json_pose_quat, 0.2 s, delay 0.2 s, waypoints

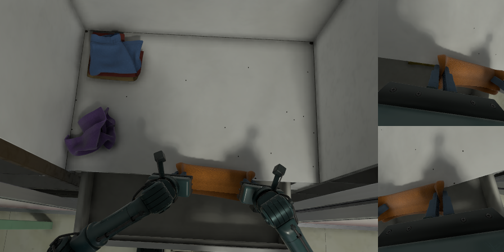R 371 -166 847, 41 17 -90, -8 -97 -22, 10. L 384 35 850, 38 -24 -89, -6 -97 23, 10. Base. Camera 237 15 1916, 27 0 -96, 5 -100 1
{"right": {"position": [0.371, -0.166, 0.847], "rotation": [0.098, -0.972, 0.061, -0.204], "gripper": 0.010}, "left": {"position": [0.384, 0.035, 0.850], "rotation": [0.119, 0.973, -0.009, 0.199], "gripper": 0.010}, "base": [0.000, 0.000, 0.000]}

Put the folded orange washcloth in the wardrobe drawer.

{"right": {"position": [0.354, -0.179, 0.844], "rotation": [0.092, -0.974, 0.049, -0.202], "gripper": 0.006}, "left": {"position": [0.363, 0.023, 0.847], "rotation": [0.125, 0.972, -0.016, 0.197], "gripper": 0.005}, "base": [-0.001, 0.000, 0.000]}
